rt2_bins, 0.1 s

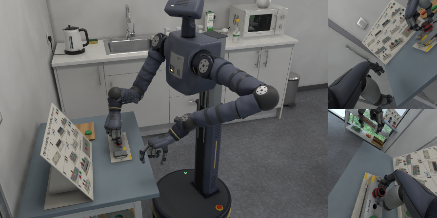R 480 39 78, 0 0 -100, 54 84 0, 24, tips 15 25 125, 24 65 126, 6 64 125, -10 43 56, -22 42 50. L 439 329 122, 34 10 -94, -89 36 -29, 66, tips 15 -6 125, 24 -87 125, 7 -87 125, -10 -40 66, -21 -39 59. Base. Camera 873 1213 897, -43 -77 -48, -87 50 -2

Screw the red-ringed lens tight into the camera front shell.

0 127 128 128 128 129 144 174 128 128 128 128 129 128 128 129 128 128 128 128 128 128 128 128 128 128 128 128 128 80 128 128 128 128 128 128 128 128 128 128 128 128 128 128 128 128 128 128
